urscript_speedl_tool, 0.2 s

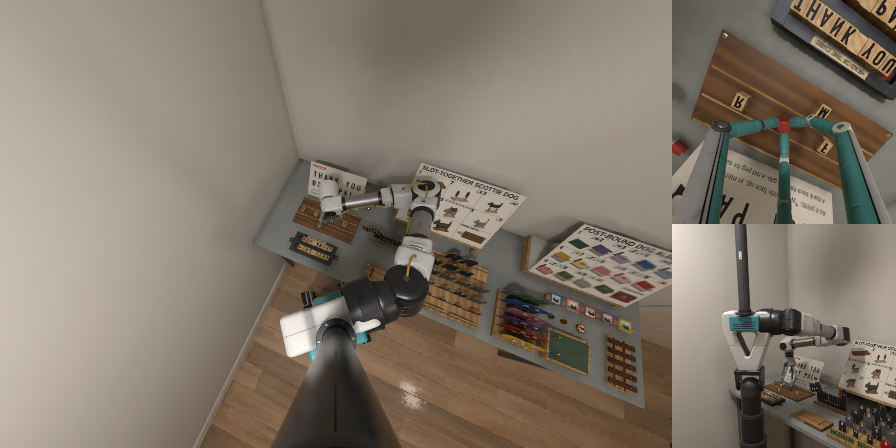R -32 1099 452, 0 100 0, -92 0 39, 15, tips 0 -14 198, 12 7 199, -11 7 199. Base. Camera 1143, 0 93 36, 100 0 0

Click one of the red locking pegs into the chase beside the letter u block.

speedl(in_tool([0.006, 0.004, -0.081, 0.00, 0.00, -0.04]), a=5)
rq_move(255)
set_thumb([0.000, 0.000, 0.000])
set_index([0.000, 0.000, 0.000])
set_middle([0.000, 0.000, 0.000])
set_base([0.000, 0.000, 0.00])
